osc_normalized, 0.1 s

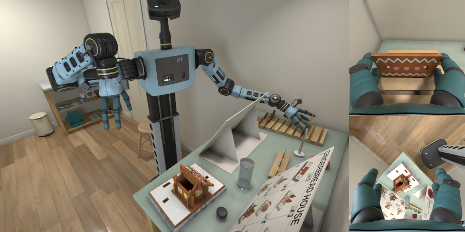R 383 -359 363, 0 0 -100, -86 50 0, 112, tips 19 -66 131, 19 66 131, -19 66 131, -19 -66 131. L 536 635 67, 87 26 -42, 28 -96 0, 112, tips 19 70 128, 19 -72 128, -19 -69 129, -19 68 130. Base. Camera 929 -421 606, -80 40 -45, 48 87 -8

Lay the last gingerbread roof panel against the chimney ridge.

[0.000, 0.000, 0.000, 0.000, 0.000, 0.000, -1.00, 0.000, 0.000, 0.000, 0.000, 0.000, 0.000, 0.000, 0.000, 0.000, 0.000, 0.000, 0.000, 0.001, -0.001, 0.004, 0.000, 0.000, 0.000, -1.00, 0.000, 0.000, 0.000, 0.000, 0.000, 0.000, 0.000, 0.000, 0.000, 0.000, 0.000, 0.000, 0.000, 0.000, 0.000]
